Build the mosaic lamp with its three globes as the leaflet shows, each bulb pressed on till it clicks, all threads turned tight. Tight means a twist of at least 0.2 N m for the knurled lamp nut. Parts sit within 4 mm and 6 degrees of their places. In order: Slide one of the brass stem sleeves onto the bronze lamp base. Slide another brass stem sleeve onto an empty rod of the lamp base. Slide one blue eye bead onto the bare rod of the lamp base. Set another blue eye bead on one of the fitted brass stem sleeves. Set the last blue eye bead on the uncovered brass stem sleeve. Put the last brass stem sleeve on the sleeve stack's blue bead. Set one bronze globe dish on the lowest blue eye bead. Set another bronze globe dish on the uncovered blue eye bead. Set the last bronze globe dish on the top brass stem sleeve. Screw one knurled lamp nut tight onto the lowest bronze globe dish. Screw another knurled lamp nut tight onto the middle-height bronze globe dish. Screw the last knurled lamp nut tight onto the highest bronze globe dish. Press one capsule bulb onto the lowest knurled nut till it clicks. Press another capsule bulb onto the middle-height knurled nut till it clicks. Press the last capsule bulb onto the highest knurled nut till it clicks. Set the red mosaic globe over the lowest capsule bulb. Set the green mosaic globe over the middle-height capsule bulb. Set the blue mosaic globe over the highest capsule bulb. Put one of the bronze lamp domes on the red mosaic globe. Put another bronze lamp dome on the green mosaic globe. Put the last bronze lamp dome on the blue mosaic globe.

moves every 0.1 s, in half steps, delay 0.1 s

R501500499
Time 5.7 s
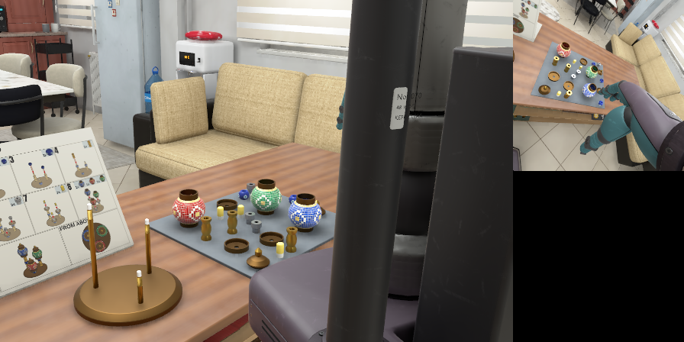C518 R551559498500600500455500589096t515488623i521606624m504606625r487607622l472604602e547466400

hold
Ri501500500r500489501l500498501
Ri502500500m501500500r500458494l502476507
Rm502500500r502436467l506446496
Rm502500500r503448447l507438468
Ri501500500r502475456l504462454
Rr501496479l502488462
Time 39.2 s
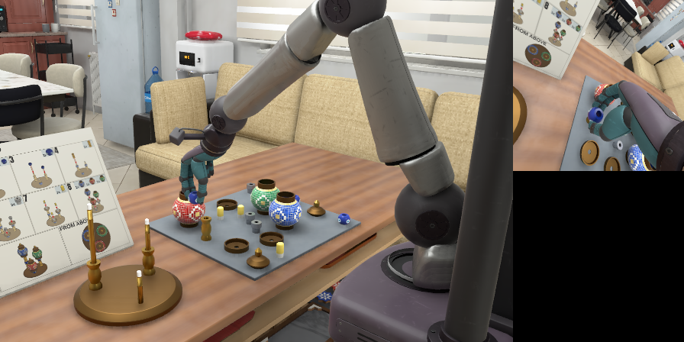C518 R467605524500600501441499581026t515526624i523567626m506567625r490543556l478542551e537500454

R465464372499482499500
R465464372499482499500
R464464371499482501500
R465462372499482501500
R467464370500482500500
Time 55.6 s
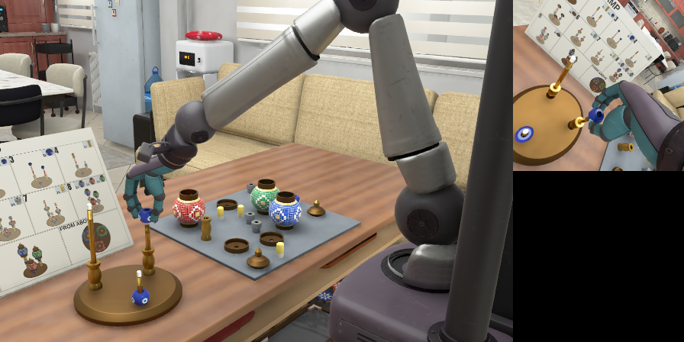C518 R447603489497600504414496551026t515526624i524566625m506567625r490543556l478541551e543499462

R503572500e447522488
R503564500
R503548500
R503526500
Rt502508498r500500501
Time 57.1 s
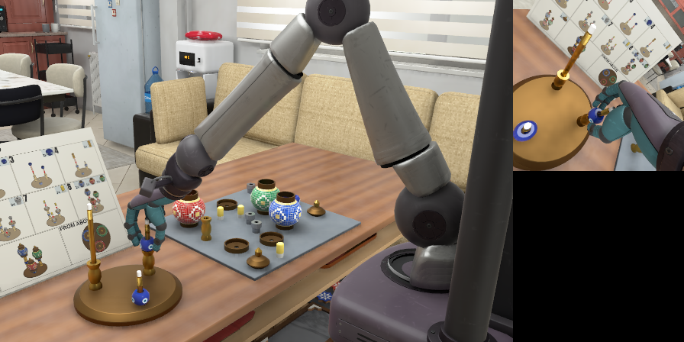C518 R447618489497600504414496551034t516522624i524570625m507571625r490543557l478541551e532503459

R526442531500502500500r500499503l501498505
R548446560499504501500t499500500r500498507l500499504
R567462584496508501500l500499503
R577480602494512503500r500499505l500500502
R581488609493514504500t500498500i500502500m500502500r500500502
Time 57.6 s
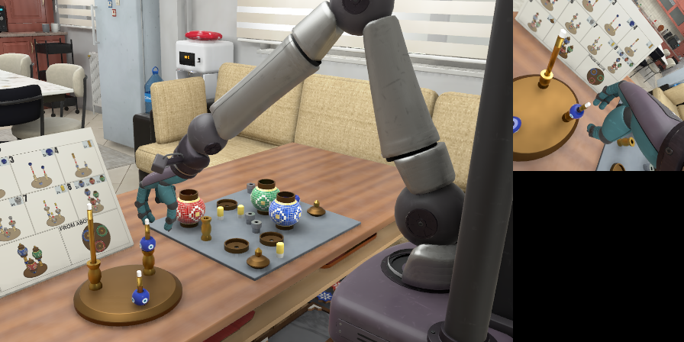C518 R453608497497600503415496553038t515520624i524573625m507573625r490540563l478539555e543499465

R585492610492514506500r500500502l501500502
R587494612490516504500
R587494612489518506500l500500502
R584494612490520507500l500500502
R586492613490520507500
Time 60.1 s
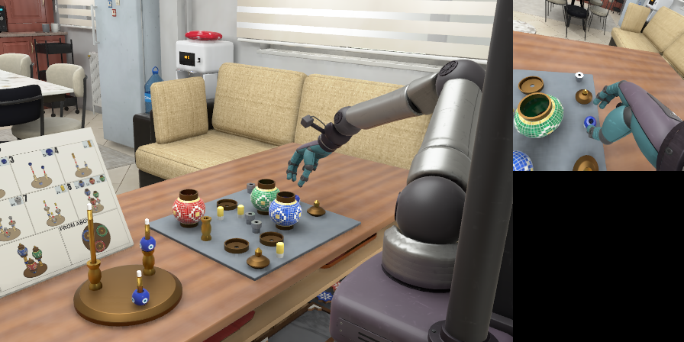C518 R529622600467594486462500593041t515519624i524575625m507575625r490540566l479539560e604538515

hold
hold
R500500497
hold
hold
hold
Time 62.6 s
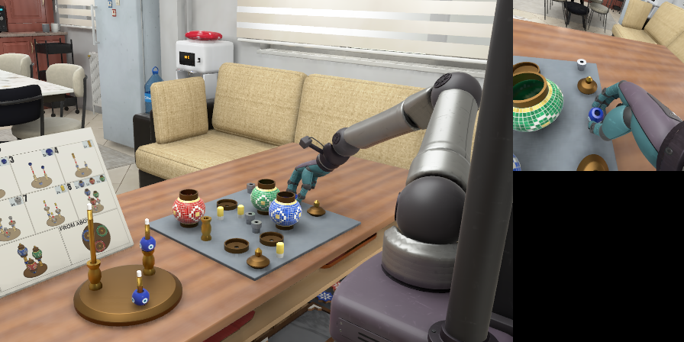C518 R528633600467593486463500593025t515526624i524566626m506567625r490540563l479539557e603544519

R494392489l501501498
R483380475500498500500r500500497l500500498e498432462
R464388454500494500500e492430459
R444410432500492500500r500501497l500500498e485432458
R428434414500488500500
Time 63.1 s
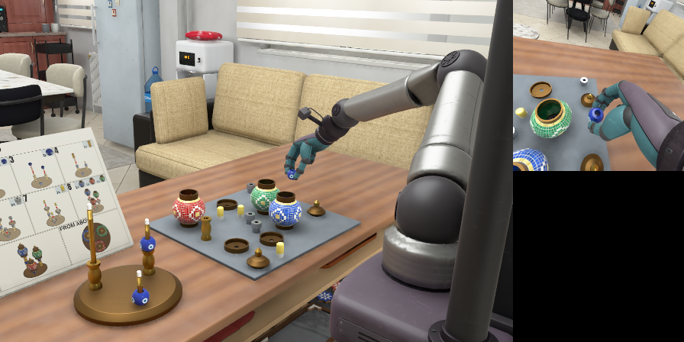C518 R525612595467593486461500592025t515526624i524566625m506567625r490540559l479540553e603532512

R419454402500486500500
R415466395500486500500t500512497r500501499l500501499
R413472394500484500500
R415474393500484500500
R413474394500482500500r499501499l500501499
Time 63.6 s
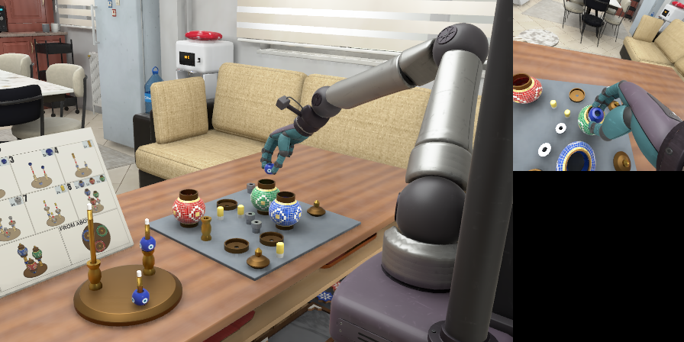C518 R508604575469594483453500588025t515526624i524566625m506567625r490542557l478541552e597520504

R416474394500482500500
R413474394500482500500e464468477
R415474395500480500500e466472478
R413474394500480500500e461474479
R415474395500480500500
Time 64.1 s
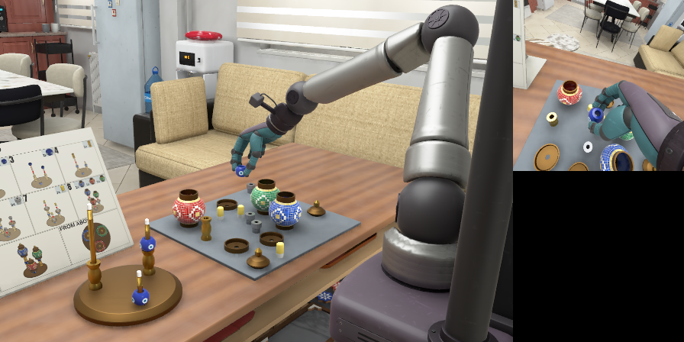C518 R490598553471594480441500581025t515526624i524566625m506567625r490542556l478542551e589512498

R413474394499480501500
R415474395499480501500
R415474395499480501500
R415474395500480500500
R413474394500480500500
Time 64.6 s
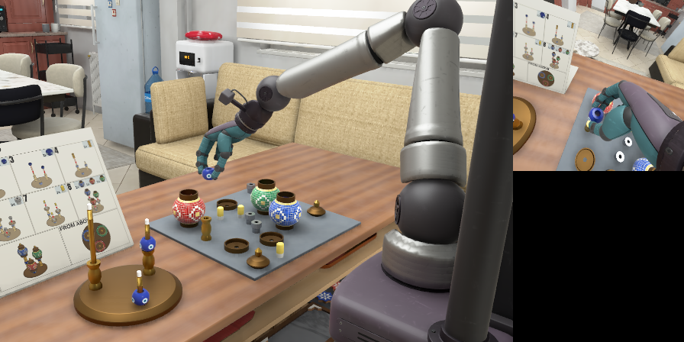C518 R472593532474593475430500572025t515526624i524566625m506567625r490542556l478542551e579507494

R413474394500480500500
R415474395500480500500
R415474395500480500500e446496487
R415474395500482500500e443498487
R415474395499484501500
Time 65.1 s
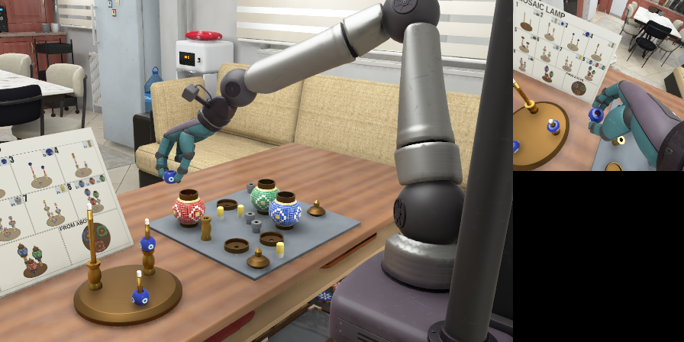C518 R454589510479594472421500561025t515526624i524566625m506567625r490542556l478542551e568504490

R415474395500484503500
R415474395500484503500
R416474394500486500500
R418476398500488500500
R419480400500490500500
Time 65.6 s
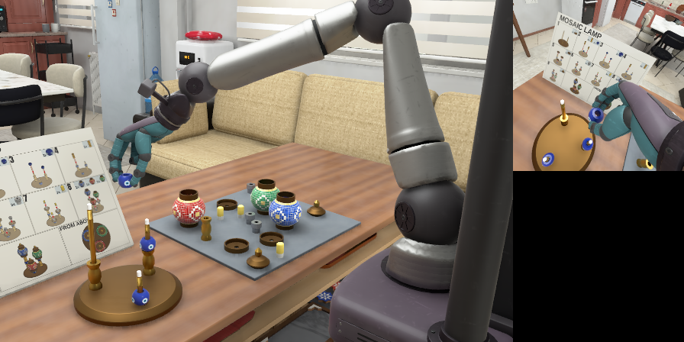C518 R436583488482593469415500552025t515526624i524566625m506567625r490542556l478542551e554504486

R432492415501492501500e436512483
R452504440501494501500e452512490
R475512465
hold
hold
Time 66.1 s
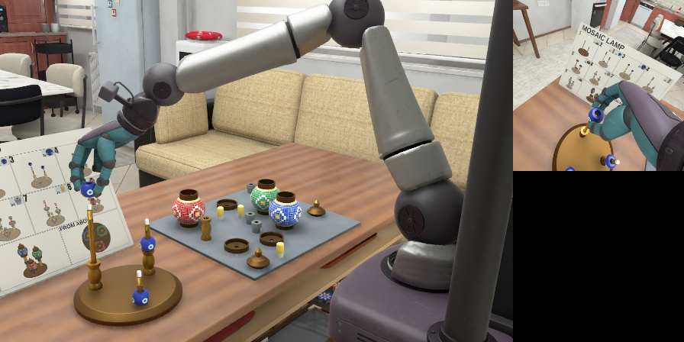C518 R424584474483594469412500548025t515526624i524566625m506567625r490542556l478542551e543506482

R501500499
Rt502512497r500501499
hold
hold
hold
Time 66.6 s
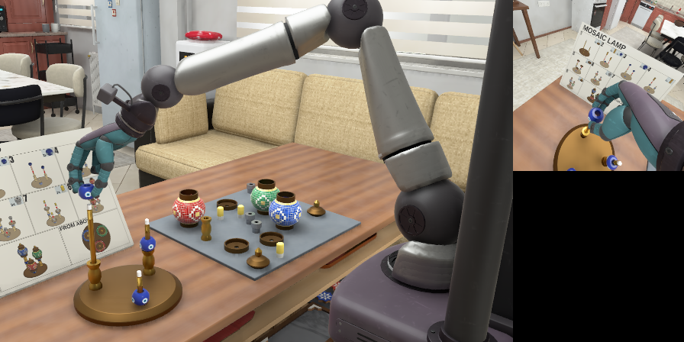C518 R424584474483594469412500548025t515526624i524566625m506567625r490543556l478542551e542506482

R504496501
R506496503
hold
hold
hold
R503506500501500501500
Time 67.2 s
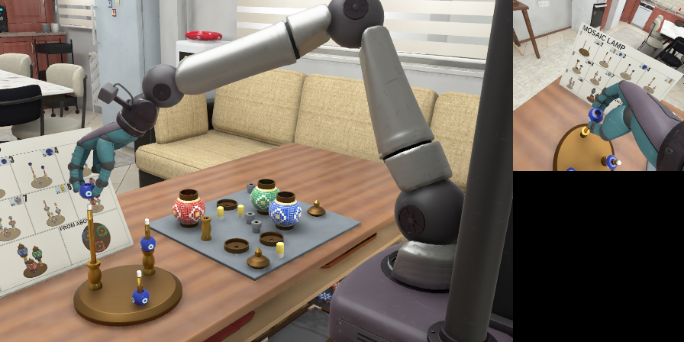C518 R424584474483594469412500548025t515526624i524566625m506567625r490543556l478542551e542506482

R503514500503500503500
R501520499504500504500
R501524499
R503532500
R503542500
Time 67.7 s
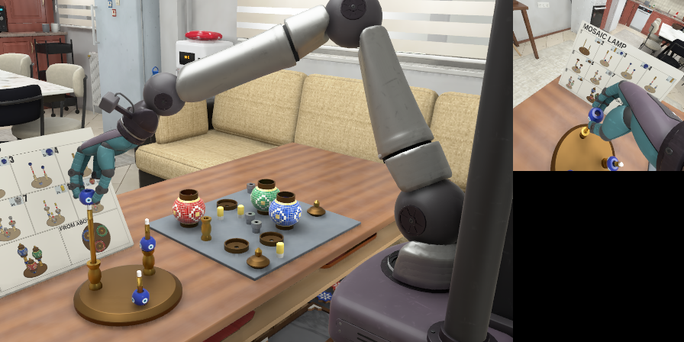C518 R424587474481594471412497548025t515526624i524566625m506567625r490543556l478542551e541506481

R503558500
R503572500
R504584501
R503590500
R503590500
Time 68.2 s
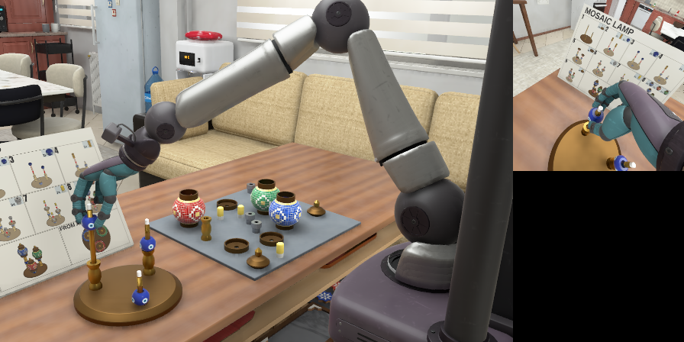C518 R424601474481594471412497548025t516526624i524566625m506567625r490543556l478542551e536508480

R503588500t500512497i500495499
R503570500
R503550500
R503528500
hold
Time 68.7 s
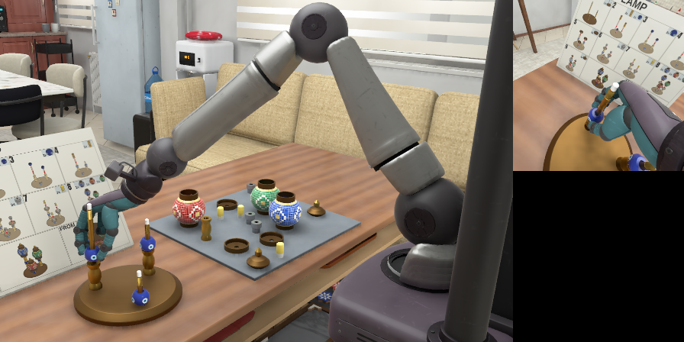C518 R424617474481594471412497548025t515526624i524565625m506567625r490543556l478542551e527512477

hold
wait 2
Rt500506499i499498500m500497499
Rt499500500i500499500m500499500
Rt500498500i500502500m500502500
R503498500t500496500i500504500m500504500
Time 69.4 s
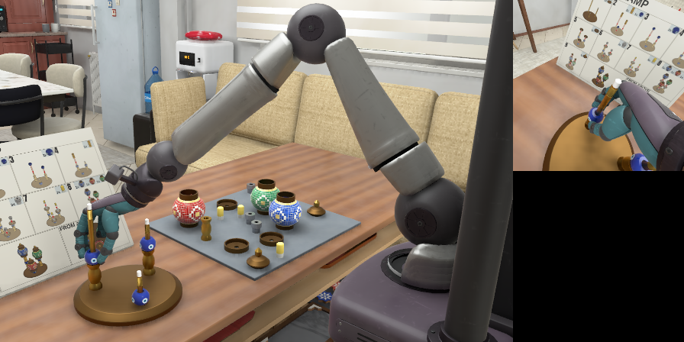C518 R424618474481594471412497548026t515526624i524566626m506567625r490543556l478542551e526513476

R503488500t500495500i500507500m500506500r500499502l500499501
R504472501t500495500r501497503l501497503
R507440507t500498500r500498506l500499504
R512410517i499501500r500499504l500499503e560482536
R520388531500504500500r500500503l501500506e576476537
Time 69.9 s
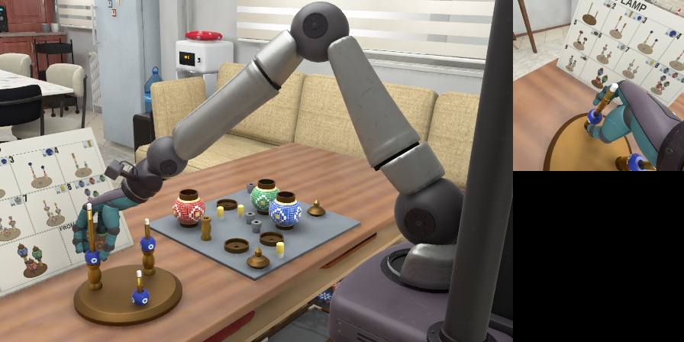C518 R424614474481594471412497548038t515520624i524573625m506573626r490540559l478540553e528511477

R529382545501510499500r500501504e582470524
R546406564506522497500
R559440577508532494500r500500502
R567480581508540491500r500500502
R565506579508546491500r500499501
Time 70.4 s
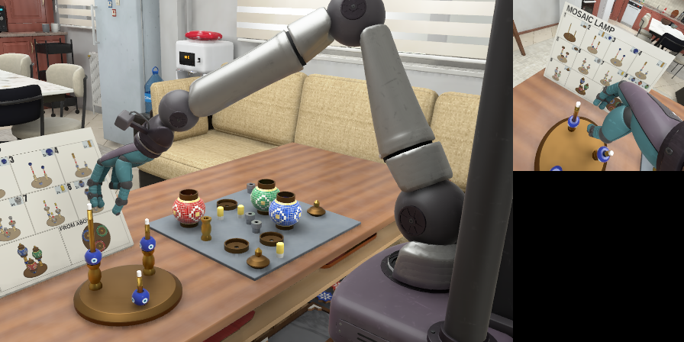C518 R431594484480595476417497556038t515520624i523573625m506574626r490541564l479540559e543504479

R559522574507548490500r500499501
R556526568508548489500
R554526566508548489500
R552528564508548489500
R551526563508548489500e476504482
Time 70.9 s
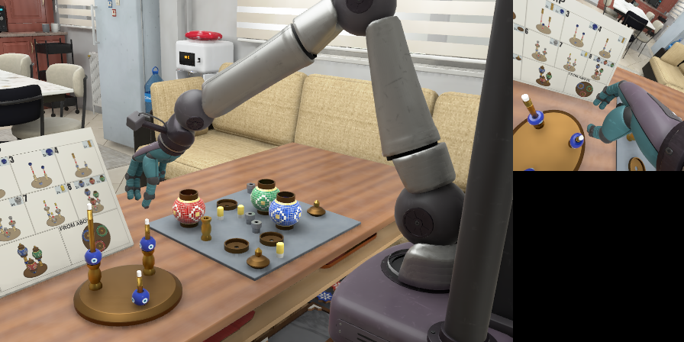C518 R443598500481597487440499580038t515520624i523573625m506574626r490540566l479540559e543500467

R549528561507546487500
R549528561504546487500
R549528561504546487500
R552528564503548486500
R554530566503548486500
